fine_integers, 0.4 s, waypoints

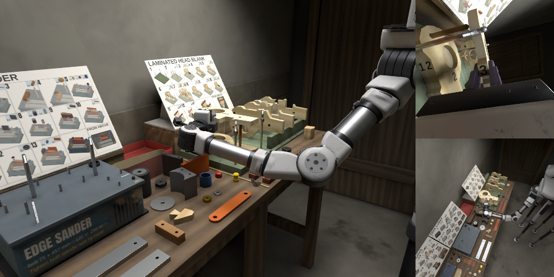R 782 161 970, 39 -92 0, 0 0 100, 18. Base. Camera 110 920 1248, 64 -69 -33, -74 -67 -2
78183,16125,97006,15483,3085,3126,1769,0,0,0

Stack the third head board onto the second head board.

77860,15836,95639,15401,3190,3152,30,5,6,0
